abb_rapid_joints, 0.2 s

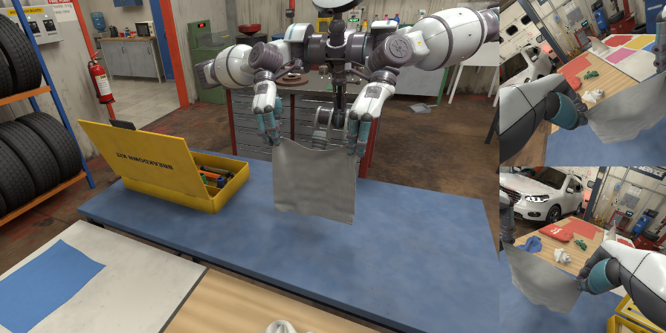R joints 109 35 -72 99 55 -72 66, 840 -10 294, 11 25 -96, 99 4 12, 0, tips 21 51 154, 30 67 155, 6 62 154. L joints 144 49 -117 101 70 -52 62, 842 217 299, 14 -6 -99, -99 3 -14, 0, tips 19 -51 154, 31 -62 155, 6 -63 154. Torso joints 456. Base. Camera 1564 294 668, -76 -41 -51, -44 89 -7
T_ROB_R: MoveAbsJ [109.5,34.8,-72.0,99.2,54.8,-71.8,65.9], vmax, fine, tool0;
T_ROB_R: g_MoveTo 0.0;
T_ROB_R: Set_thumb [21.0,51.5,154.2];
T_ROB_R: Set_index [29.8,66.5,155.4];
T_ROB_R: Set_middle [6.0,62.0,154.5];
T_ROB_L: MoveAbsJ [143.7,49.0,-116.7,101.4,69.8,-51.6,61.5], vmax, fine, tool0;
T_ROB_L: g_MoveTo 0.0;
T_ROB_L: Set_thumb [18.7,-50.6,153.7];
T_ROB_L: Set_index [31.5,-62.5,154.9];
T_ROB_L: Set_middle [6.1,-62.9,154.1];
Set_torso [455.6];
Set_base [0.0,0.0,0.0];

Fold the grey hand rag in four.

T_ROB_R: MoveAbsJ [109.0,34.9,-72.2,99.6,54.3,-71.6,66.2], vmax, fine, tool0;
T_ROB_R: g_MoveTo 0.2;
T_ROB_R: Set_thumb [23.1,73.3,145.5];
T_ROB_R: Set_index [29.1,51.5,149.3];
T_ROB_R: Set_middle [6.6,55.1,151.0];
T_ROB_L: MoveAbsJ [143.6,49.1,-117.4,101.9,69.2,-51.2,62.3], vmax, fine, tool0;
T_ROB_L: Set_thumb [23.0,-70.4,146.8];
T_ROB_L: Set_index [29.2,-48.7,149.3];
T_ROB_L: Set_middle [6.7,-57.9,151.6];
